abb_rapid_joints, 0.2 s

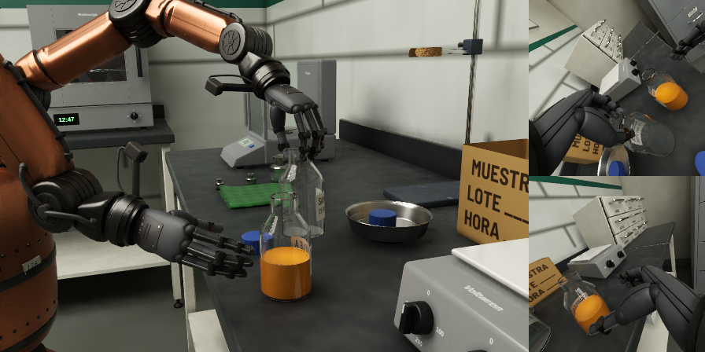R joints -16 65 -14 89 -7 -42 74, 691 12 90, 53 77 -35, 82 -57 -1, 81, tips 13 -11 103, 18 89 104, 3 90 105, -11 90 102. L joints 19 50 27 67 -32 24 -15, 700 189 170, 17 -6 -98, -91 37 -19, 29, tips 13 -17 105, 18 -56 105, 3 -60 106, -11 -52 102. Torso joints 149. Camera 1016 -453 310, -49 84 -24, 87 50 -3
T_ROB_R: MoveAbsJ [-16.3,65.0,-14.3,88.7,-6.7,-42.4,74.0], vmax, fine, tool0;
T_ROB_R: g_MoveTo 80.6;
T_ROB_R: Set_thumb [12.6,-10.7,103.1];
T_ROB_R: Set_index [17.5,89.2,104.2];
T_ROB_R: Set_middle [3.3,89.7,105.4];
T_ROB_R: Set_ring [-10.6,90.2,102.0];
T_ROB_L: MoveAbsJ [19.0,49.9,26.9,67.4,-31.9,24.5,-14.9], vmax, fine, tool0;
T_ROB_L: g_MoveTo 28.6;
T_ROB_L: Set_thumb [13.4,-16.6,104.6];
T_ROB_L: Set_index [17.6,-56.2,105.2];
T_ROB_L: Set_middle [3.5,-59.6,105.7];
T_ROB_L: Set_ring [-10.6,-52.4,101.8];
Set_torso [149.1];

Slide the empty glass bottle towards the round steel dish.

T_ROB_R: MoveAbsJ [-16.6,65.2,-14.5,88.5,-5.8,-42.4,73.6], vmax, fine, tool0;
T_ROB_R: Set_thumb [12.7,-10.7,103.0];
T_ROB_R: Set_index [17.5,89.2,104.5];
T_ROB_R: Set_middle [3.3,90.2,105.4];
T_ROB_R: Set_ring [-10.6,90.9,101.9];
T_ROB_L: MoveAbsJ [2.7,55.0,4.9,57.1,-35.1,22.9,10.0], vmax, fine, tool0;
T_ROB_L: g_MoveTo 13.7;
T_ROB_L: Set_thumb [12.4,-36.6,99.6];
T_ROB_L: Set_index [17.6,-48.2,103.2];
T_ROB_L: Set_middle [3.4,-51.6,103.7];
T_ROB_L: Set_ring [-10.6,-50.2,100.6];
